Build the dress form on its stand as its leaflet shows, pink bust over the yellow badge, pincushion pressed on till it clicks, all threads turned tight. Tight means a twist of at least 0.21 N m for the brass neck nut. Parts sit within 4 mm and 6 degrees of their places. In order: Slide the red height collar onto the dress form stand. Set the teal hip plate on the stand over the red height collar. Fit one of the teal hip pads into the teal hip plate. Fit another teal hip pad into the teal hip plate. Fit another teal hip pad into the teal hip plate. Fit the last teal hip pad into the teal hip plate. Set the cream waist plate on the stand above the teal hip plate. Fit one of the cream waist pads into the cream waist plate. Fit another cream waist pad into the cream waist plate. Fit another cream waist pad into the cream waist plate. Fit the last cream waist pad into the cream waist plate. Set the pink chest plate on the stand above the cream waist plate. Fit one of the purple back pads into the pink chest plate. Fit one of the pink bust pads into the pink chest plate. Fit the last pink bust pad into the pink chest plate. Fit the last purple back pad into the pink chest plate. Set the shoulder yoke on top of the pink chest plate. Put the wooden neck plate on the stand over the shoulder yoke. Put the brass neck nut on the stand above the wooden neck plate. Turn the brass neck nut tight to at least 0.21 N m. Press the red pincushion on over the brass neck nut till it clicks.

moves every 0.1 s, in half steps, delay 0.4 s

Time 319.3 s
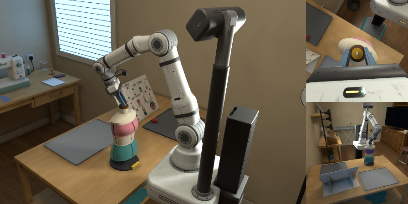C524 R468647570548588504508501400037e512555525

R493498502500384502500
R493500502500388500500
R492500500500392500500
R492500498500404500500
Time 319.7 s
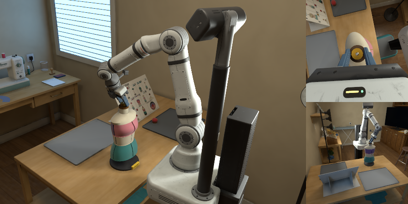C524 R467647571530587538579500439037e523550515

R494498499500418500500
R494498499500432500500
R496500499500440500500
R496500499500446500500
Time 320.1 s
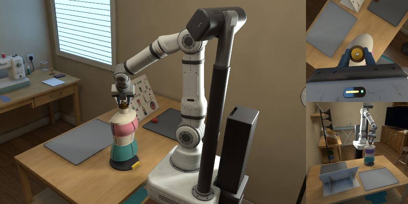C524 R466647572494588548599500514037e540548507

R499500498502452500500
R497498497502454500500
R499498498500454500500
R499498498500452500500
